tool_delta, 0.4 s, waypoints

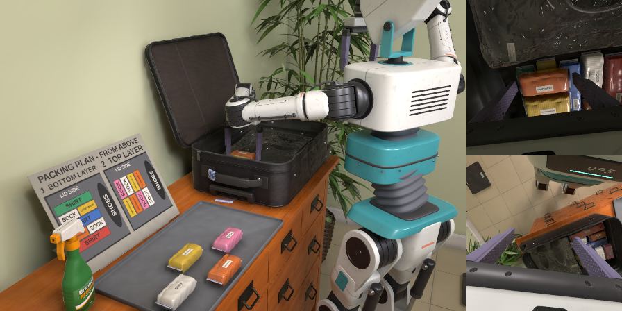R 445 235 1544, 0 100 0, -86 0 -51, 128. L 39 597 1611, 0 100 0, 89 0 -46, 121. Base. Camera 687, 0 35 94, 100 0 0

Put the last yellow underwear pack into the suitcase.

L485503433500500489495 B500500500
